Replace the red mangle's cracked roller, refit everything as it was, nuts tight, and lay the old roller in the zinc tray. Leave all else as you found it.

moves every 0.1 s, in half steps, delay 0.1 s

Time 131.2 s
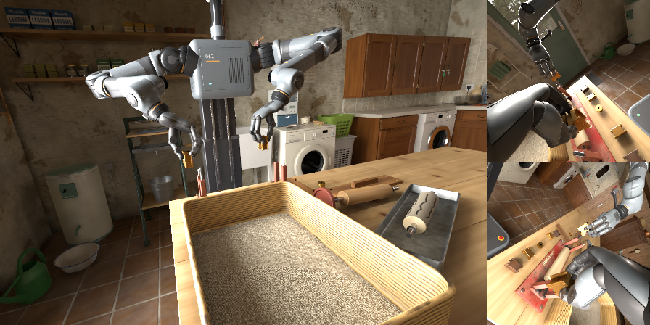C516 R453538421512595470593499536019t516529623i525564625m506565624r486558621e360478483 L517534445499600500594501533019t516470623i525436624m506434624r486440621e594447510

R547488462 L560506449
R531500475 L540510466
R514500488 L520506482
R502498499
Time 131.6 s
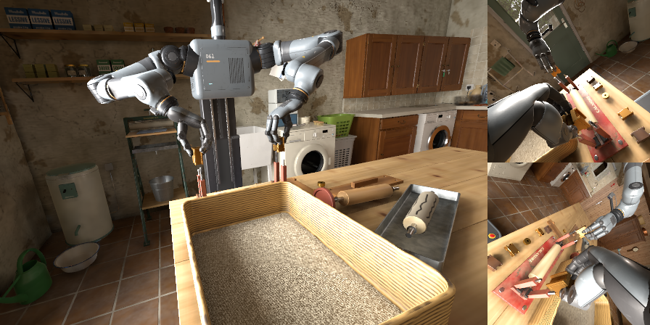C516 R461536414512595470594499535019t516529623i525564625m506565624r486558621e367483474 L528535436499600500594501534019t516470623i525436624m506434624r486440621e594449511

L499498503
Lt505478493
R501498502
hold
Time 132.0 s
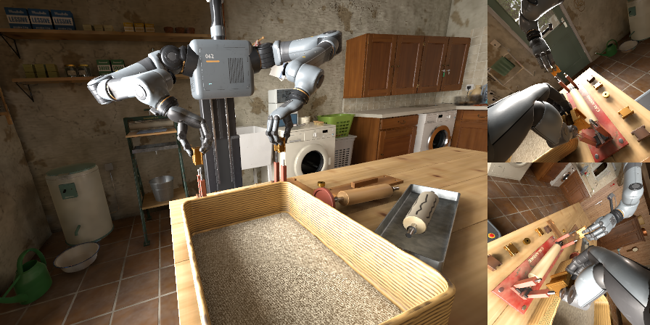C516 R461535414513595470594499535019t516529623i525564625m506565624r486558621e367483474 L528535436499600500594501534019t516470623i525436624m506434624r486440621e594450510

L500498500
hold
hold
R498536501506502498500 L501534502502494503500
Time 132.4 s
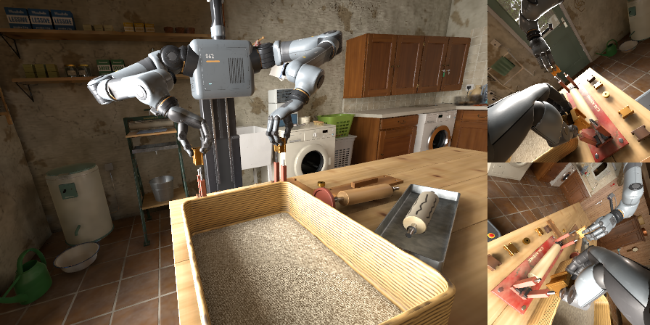C516 R461535413513595470594499535019t516529623i525564625m506565624r486558621e367483474 L528535435499600500594501534019t517470623i525436625m506434624r486440621e594450510

R500570500509504496500 L503568501503490505500e495530489
R503568501t505523492 L503566501503494505500
R502544499 L500542500501498502500
R498544501 L499544503
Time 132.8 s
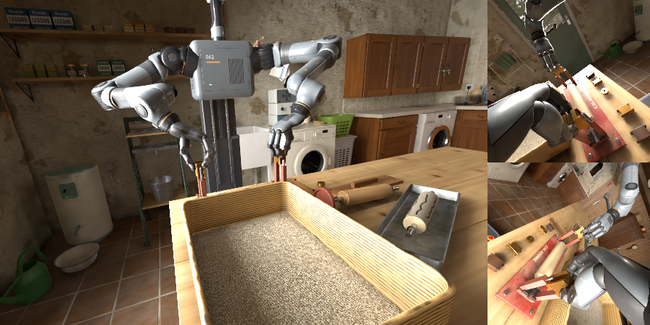C516 R462547413514596474594495533019t517529623i525564625m506565624r486558621e369489475 L529546435496600502592503538019t517470623i525436625m506434624r486440621e593455508

R496558505 L501560504
R498568501 L499568503
R498570501 L501570502e485542488
R498558501r500495498 L501558502r500505498e487534492
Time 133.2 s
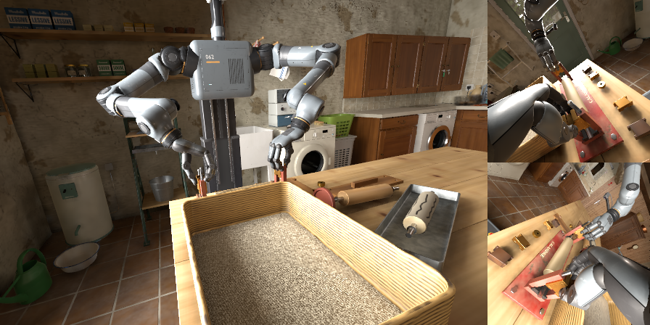C516 R462560414514595474594495533019t517529623i525564625m506565624r486560622e372494476 L529559436497600502592502538019t517470623i525436625m506434624r486439621e591463506

R498540501 L499540503e490522492
R497522502 L501522504e494512494
R496508501 L501510504
R496504501
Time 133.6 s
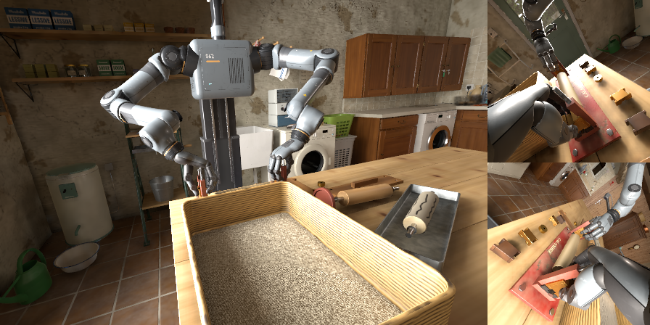C516 R462568414514595474594495533019t517529623i525564625m506565624r486559621e375497476 L529567435497600501592502538019t517470623i525436625m506434624r486440621e589468504

hold
hold
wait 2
R497500499503502501500t502512497i499492498m500496499r500497499 Lt502489497i499508498m500504499r500502500
R498500501t500501500i500499500m500499500r500499500 Lt500501500i500501500m500501500r500501500
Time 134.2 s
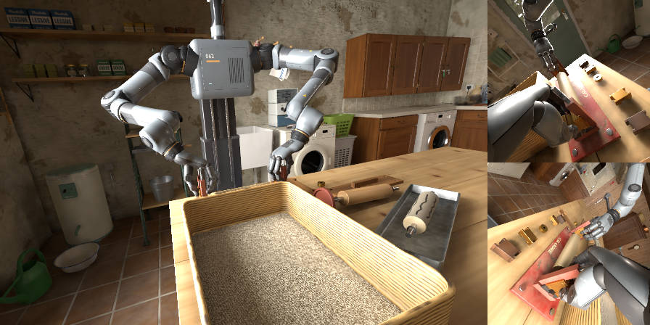C516 R462568414514595474594496533019t517529623i525564625m506565624r486559621e375497476 L529567435497600501592502538019t517470623i525436625m506434624r486440621e589468504

R498498504t500499500i500501500m500501500r500501500 L501498504i500499500m500499500r500499500
R498490504t500499500i500502500m500502500r500502500 L499492503t500501500i500498500m500498500r500498500
R499454503t501499500i500502500m500502500r500502500 L501466502t500501500i500498500m500497500r500498499
R500414500t500498500i500502500m500503500r500503500 L501438502t500502500i500497500m500497500r500497499
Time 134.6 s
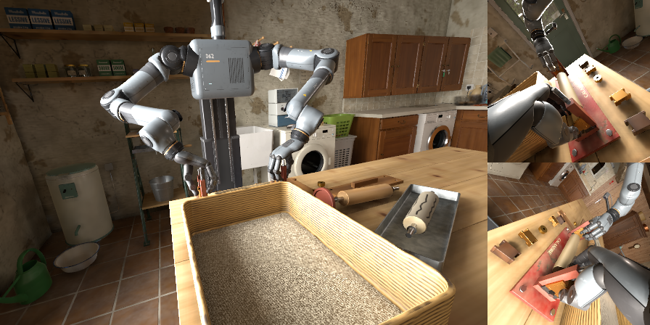C516 R462567414513596475594495533023t517527623i525566625m506567625r486561621e374497476 L528566436497600502592502538023t517473623i525434625m506433624r486438621e589468504

R499394503t500495500i501506500m500505500r499509500 L501426502t500505500i500495500m500496500r499491500
R497396502m500504500r499510499 L500432500m500498500e513458513
R483406497504500502500i500504499 L500456500e507472507
R466426489507500503500r500503500 Le502486499
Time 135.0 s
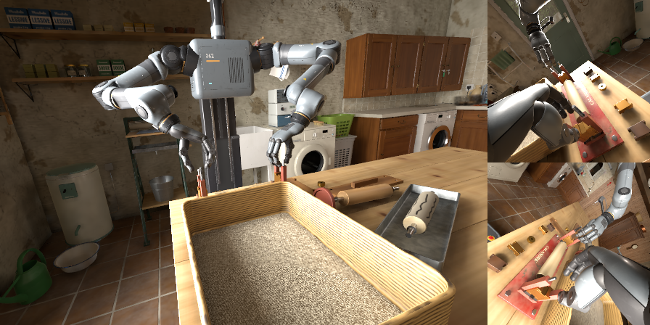C516 R461545414513596474594496533032t517523623i526571625m506571625r485570621e369488475 L529552436497600501592502538031t516477623i526429625m506429624r485430621e592460507

R443470482511498505500 Lm500499500
R424512478514498507500
R417538476517498508500
R418550477517498508500
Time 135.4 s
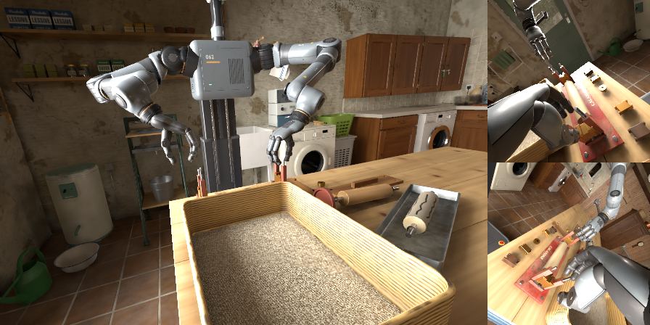C516 R448541411509598483594497533033t517522623i526572624m506572625r485572621e366482475 L529551436497600502592502538033t516478623i526429625m506428624r485429621e592458507

R421552478515498509500
R422552479514498510500
R422552479513498508500
R427546481514498507500
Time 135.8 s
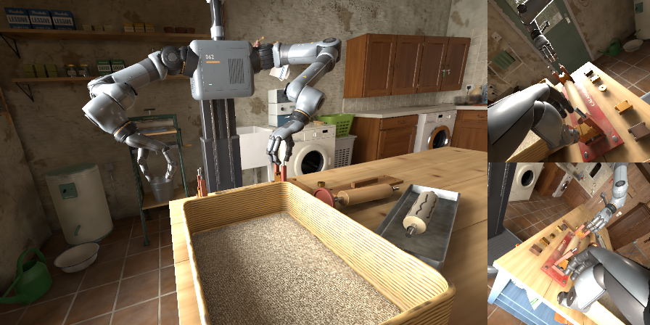C516 R430552407504600494594498535033t517522623i526572624m506572625r485572621e367483474 L529551436497600502592502538033t516478623i526429625m506428624r485429621e592458507

R453530487
R483510497
hold
hold
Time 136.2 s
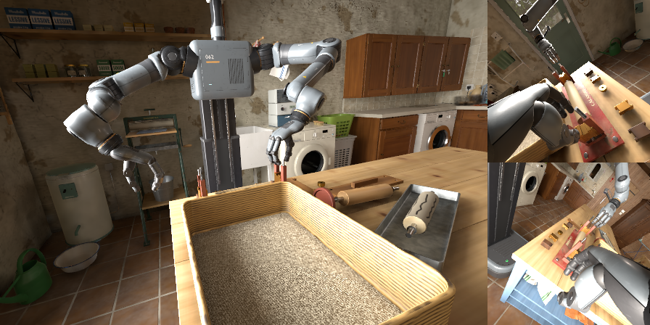C516 R422558405502600499594498535033t517522623i526572624m506572625r485572621e369485472 L528551436497600502592502538033t516478623i526429625m506428624r485429621e592458507

hold
hold
L521468491500484500500t500506500i501494499m500495500r499494500
L539442486502472499500t500512500i501489499m500489500r499488500
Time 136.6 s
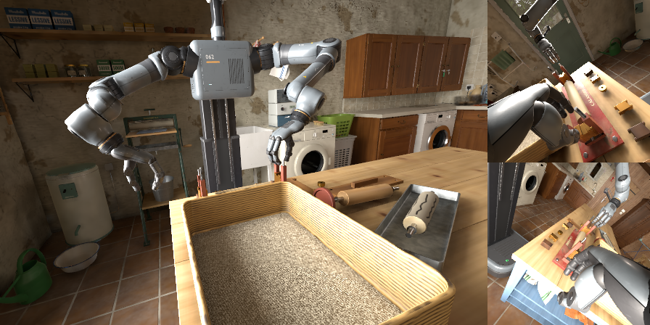C516 R422557405502600499594499535033t517522623i526572624m506572625r485572621e369485472 L529551436497600502592502539033t516478623i526428625m506428624r485428621e592458507

L531454492500480500500t500514500i501487500m500487500r499486500
hold
L500498500500498500500
Lr500499500
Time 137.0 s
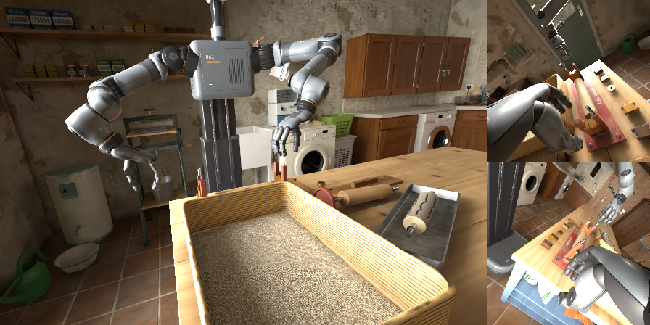C516 R422557405502600499594499535033t517522623i526572624m506572625r485572621e369485472 L534543434497600501586502550060t516491623i527415625m506415624r484414621e595452511

L499500498
hold
Re501500502 Le504520509
Re501492497 Le508542519
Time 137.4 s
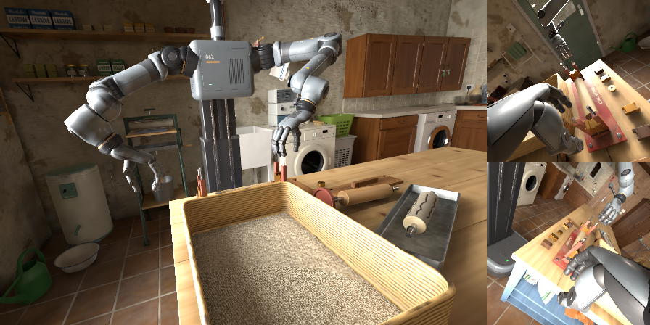C516 R422557405502600499594499535033t517522623i526572624m506572625r485572621e369485472 L534543434497600501586502551062t516493623i527415625m506414624r484414621e595452511

Le509554528
Le506554527
R500500500 L502500499e502556525
Le498556523
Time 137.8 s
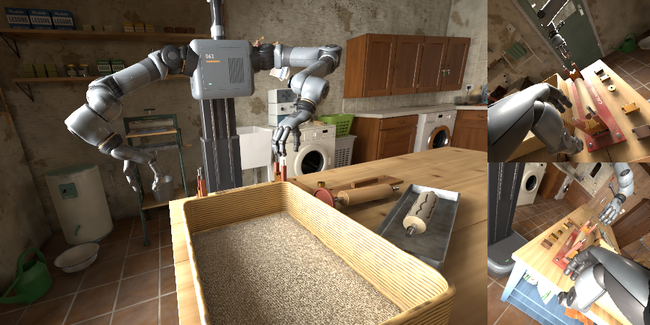C516 R422557405502600499594499535033t517522623i526572624m506572625r485572621e369484471 L534543434497600502586502551062t516493623i527415625m506414624r484414621e596462516

Le495556522
Le493556522
Le494542516
hold
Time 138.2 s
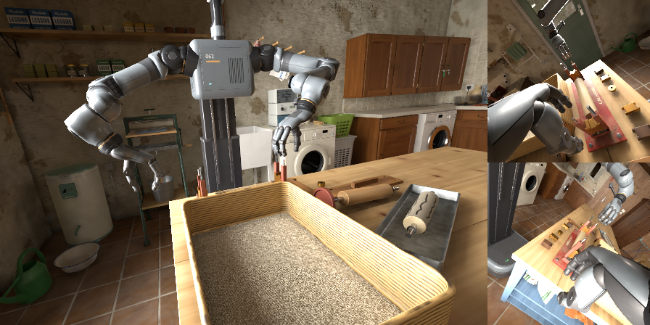C516 R422557405502600499594499535033t517522623i526572624m506572625r485572621e369484471 L534543434497600502586502551062t516493623i527415625m506414624r484414621e596474521

L500500500
hold
hold
L538508489500474500500
L574518478503446501500
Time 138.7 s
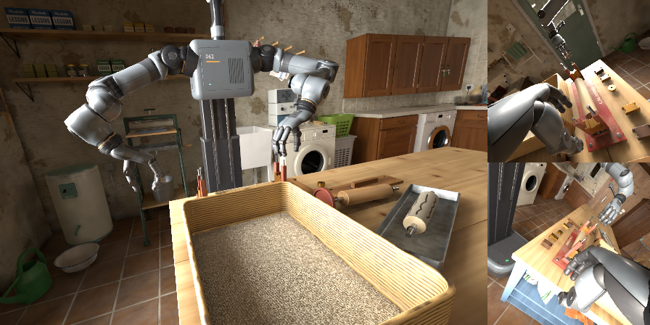C516 R422557405502600499594499535033t517522623i526572624m506572625r485572621e369484471 L534543434497600502586502551062t516493623i527415625m506414624r484414621e595476522

L591530474503436501500
L591536474501436502500
L589538475501436502500
L588538473502434499500
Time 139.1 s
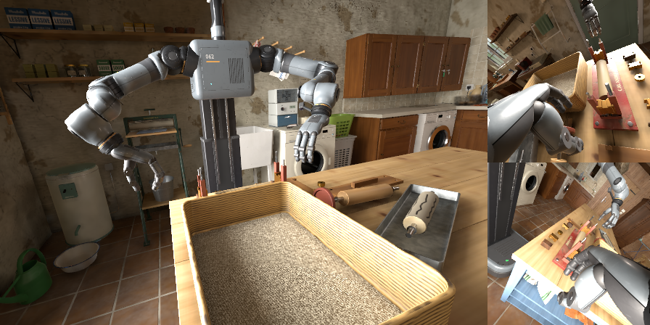C516 R422557405502600499594499535033t517522623i526572624m506572625r485572621e369484471 L551549429495600502558501582062t516493623i527415625m506414624r484414621e597477528

L588540473502434499500
L591540474500436500500
L591540474500436500500
L589542475501436502500
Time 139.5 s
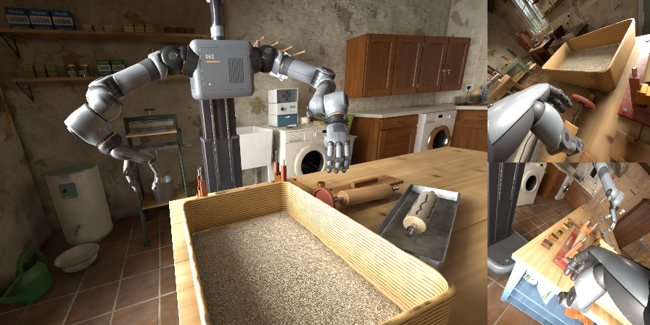C516 R422557405502600499594499535033t517522623i526572624m506572625r485572621e369484471 L570557423494600501514500599062t516493623i527415625m506414624r484414621e595484532

L584550476501438502500
L576554477500444500500
L546542486499464498500
L517522496
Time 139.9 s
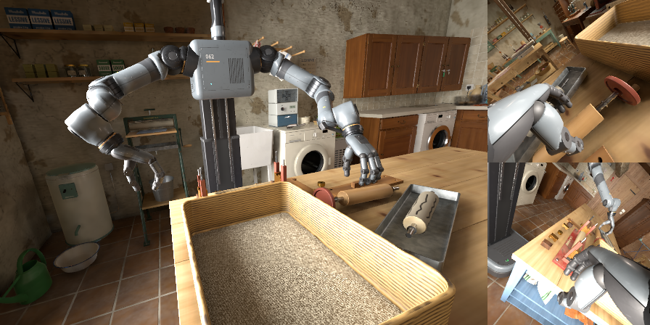C516 R422557405502600499594499535033t517522623i526572624m506572625r485572621e369484471 L588567418492600499470499595062t516493623i527415625m506414624r484414621e588495529

L500508500
hold
hold
hold
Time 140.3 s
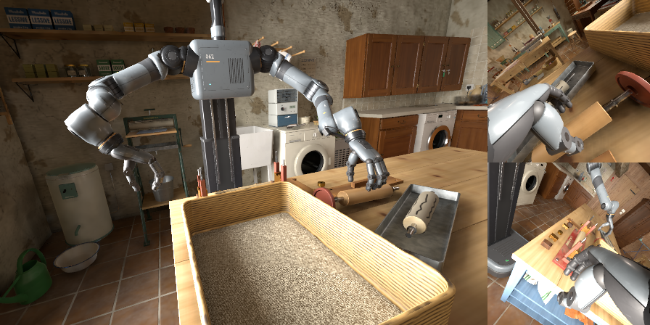C516 R422557405502600499594499535033t517522623i526572624m506572625r485572621e369484471 L590569417493600498464500593062t516493623i527415625m506414624r484414621e586497528

hold
L501518502
L502536503498498501500
L501552504
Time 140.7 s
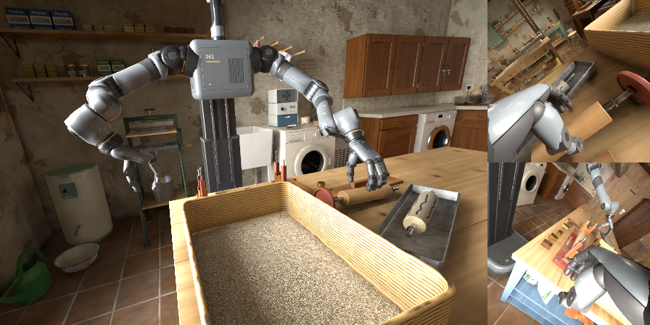C516 R422557405502600499594499535033t517522623i526572624m506572625r485572621e369484471 L590571417494600498464500593062t516493623i527415625m506414624r484414621e586497528

L501556502
L500538500
L500512500500500500500
hold
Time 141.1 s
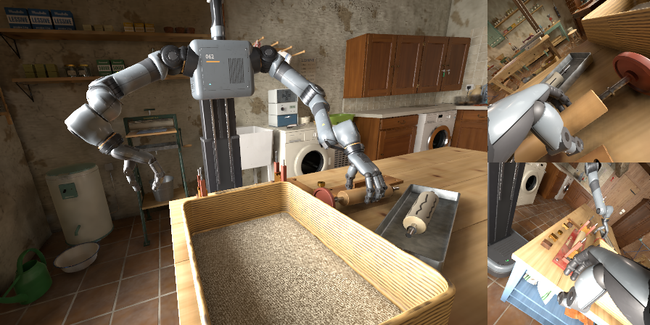C516 R422557405502600499594499535033t517522623i526572624m506572625r485572621e369484471 L590581417493600497464500593062t516493623i527415625m506414624r484414621e582502527

hold
hold
hold
L502500499
hold
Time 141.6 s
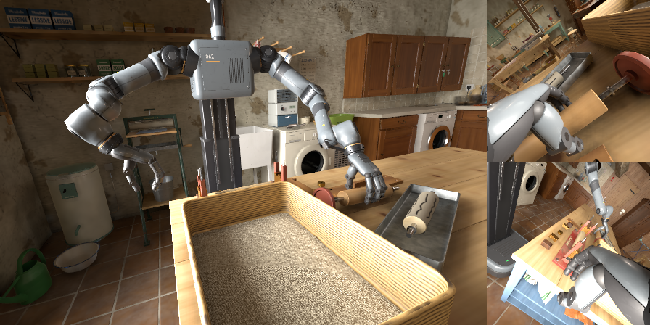C516 R422557405502600499594499535033t517522623i526572624m506572625r485572621e369484471 L590581417493600497463500593062t516493623i527415625m506414624r484414621e582502527

hold
hold
Lt500493500i499506500m500505500r500506500
Lt500487500i499511500m500511500r501511500
Lt500487500i499512500m500512500r501512500
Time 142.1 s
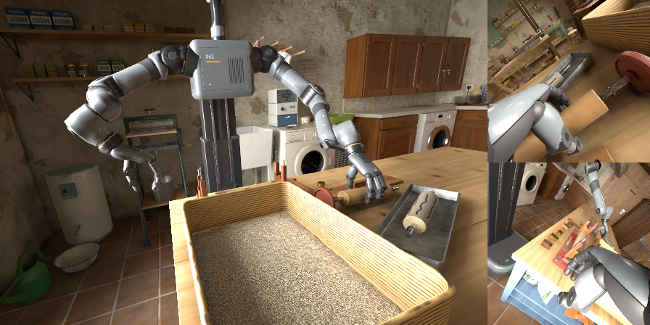C516 R422557405502600499594499535033t517522623i526572624m506572625r485572621e369484471 L590581417493600497463500593056t516489623i527418625m506417624r484417621e582502526

Lt500489500i499512500m500512500r501512500
L500500500t501494499i500504499m500501499r500501500
Lt503473494i499513497m500505498r500504499
Lt505455483i498522493m500509496r500507498
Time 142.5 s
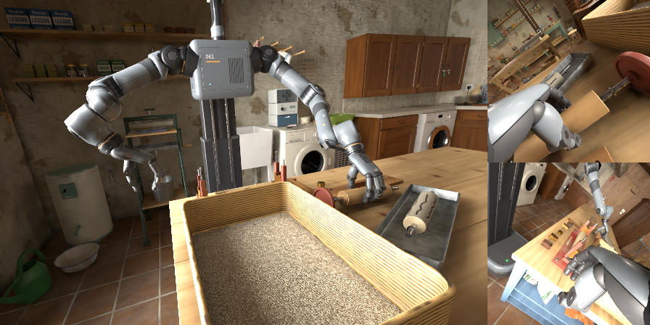C516 R422557405502600499594499535033t517522623i526572624m506572625r485572621e369484471 L590581417493600497464500593043t516484624i526425625m506424624r485425621e582502526

Lt506452480i498527492m500513496
Lt506451479i498530491m500516496
R500500500
L500492500
L503480501
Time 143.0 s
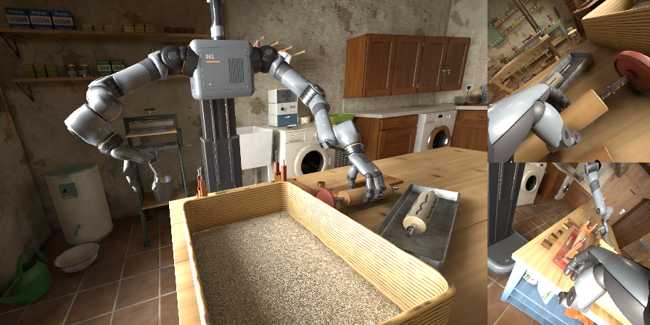C516 R422557405502600499594499535033t517522623i526572624m506572625r485572621e369484471 L590581417493600497463500593040t516481623i526425625m506424624r485424621e582502526

L504468499
L503460498
L499440498e523472509
L497408499e535458513
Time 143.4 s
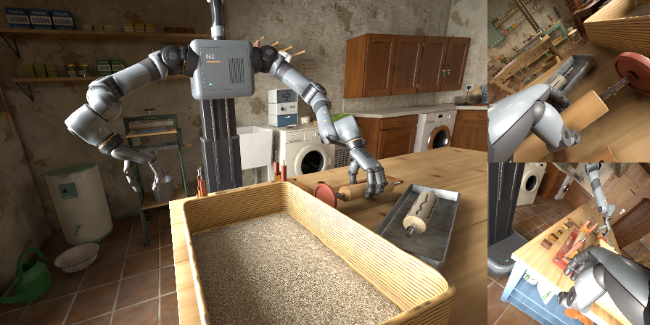C516 R423557405502600499594499535033t517522623i526572624m506572625r485572621e369485471 L591576417493600497463500593040t516481624i526425625m506424624r485424621e584500528

L499386498e537452516
L496382501e534452516
L482386502e528456510
L458394501e522464507
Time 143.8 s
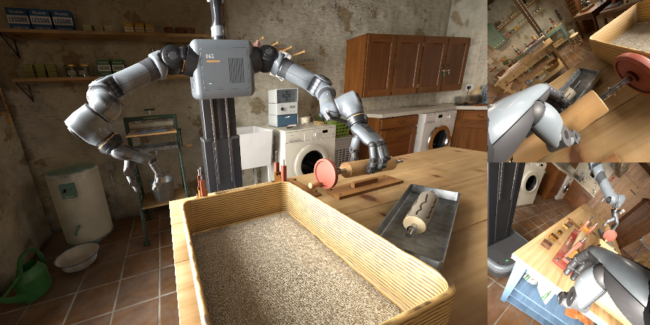C516 R422557405502600499594499535033t517522623i526572624m506572625r485572621e369484471 L590554417493600497463500593040t516482624i526425625m506424625r485424621e591491531

L432414502502502499500e511480498
L411436503e501496490
L397456503501500497500e493506483
L391466505501500497500
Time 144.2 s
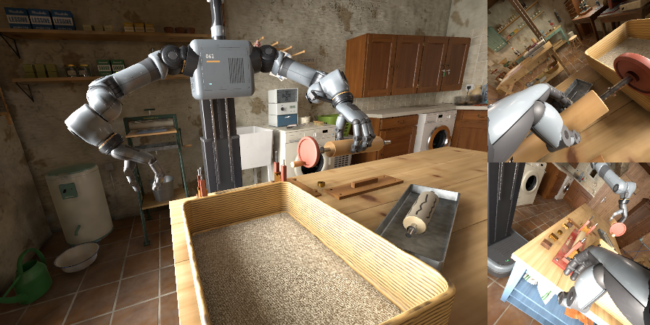C516 R422557405502600499594499535033t517522623i526572624m506572625r485572621e369484471 L575539418494600498464500593040t516482624i526425625m506424624r485424621e593487531

L389470506
L391472505502502499500
L391472505
L391472505
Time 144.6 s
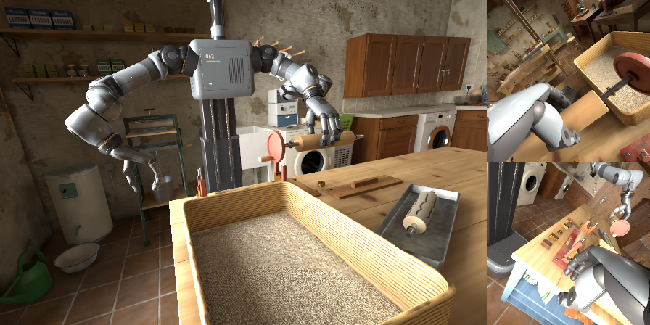C516 R422557405502600499594499535033t517522623i526572624m506572625r485572621e369484471 L552533419496600498464500593040t516482624i526425625m506424624r485424621e589491525

L391472505502502499500e467516450
L392472506501502497500e463512443
L392472506e457512442
L392472506502500499500e449512440
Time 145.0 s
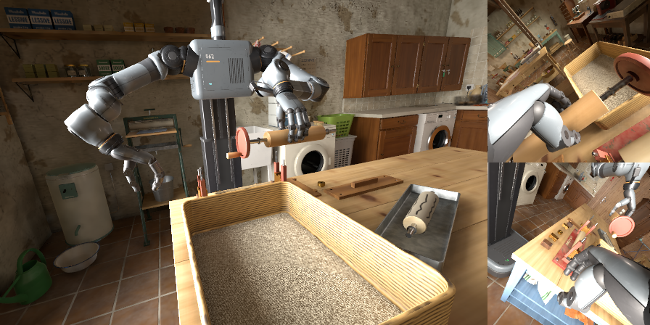C516 R422558405502600499594499535033t517522623i526572624m506572625r485572621e369484471 L529529420498600499465500594040t516482624i526425625m506424624r485424621e582495514

L391472505502502499500e443508439
L391474505502502499500e439504440
L392484506e435504445
L395500507500502500500
